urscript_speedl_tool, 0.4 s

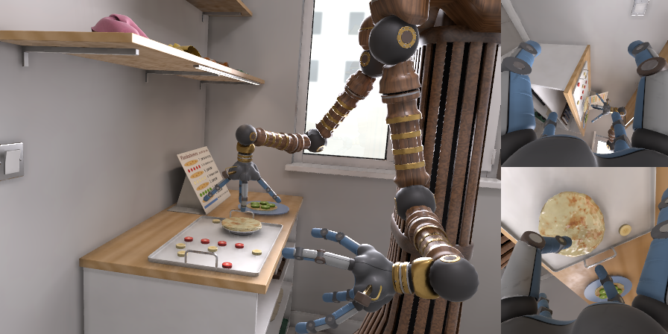R -12 401 1601, -1 99 12, -9 -12 99, 72, tips 0 -46 178, 146 0 157, 0 46 179, -146 0 158. L 152 369 843, -83 25 49, -51 -68 -53, 195, tips 0 110 179, 110 0 179, 0 -110 179, -110 0 179. Base. Camera 512, 1 16 99, 100 -5 0

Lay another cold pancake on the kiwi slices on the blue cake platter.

speedl(in_tool([0.046, -0.191, 0.014, -0.08, -0.09, 0.55]), a=5) # right
rq_move(161) # right
set_thumb([0.000, 0.000, 0.000]) # right
set_index([0.000, 0.000, 0.000]) # right
set_middle([0.000, 0.000, 0.000]) # right
set_ring([0.000, 0.000, 0.000]) # right
speedl(in_tool([0.002, 0.000, 0.000, 0.00, 0.00, 0.00]), a=5) # left
rq_move(0) # left
set_thumb([0.000, 0.000, 0.000]) # left
set_index([0.000, 0.000, 0.000]) # left
set_middle([0.000, 0.000, 0.000]) # left
set_ring([0.000, 0.000, 0.000]) # left
set_base([0.000, 0.000, 0.000])
